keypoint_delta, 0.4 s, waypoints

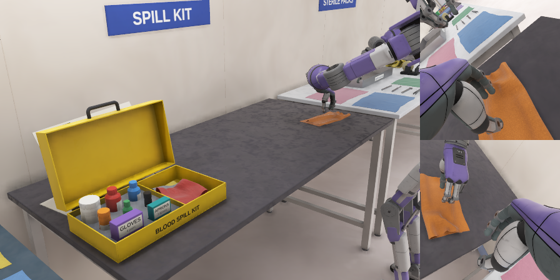R 768 477 2151, 0 100 1, -99 0 13, 36, tips 15 21 125, 24 72 126, 6 72 125, -10 40 66. L 599 591 2016, 2 100 1, -76 3 -65, 44, tips 15 -17 124, 23 -76 126, 6 -76 126, -10 -40 66. Base. Camera 649, -1 35 94, 100 4 0

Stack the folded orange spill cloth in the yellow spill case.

R500500500504500500496500501t500500500i500500500m500500500r500500500 L503542502500499504495501495t500500500i500501500m500500500r500500500 B500500500
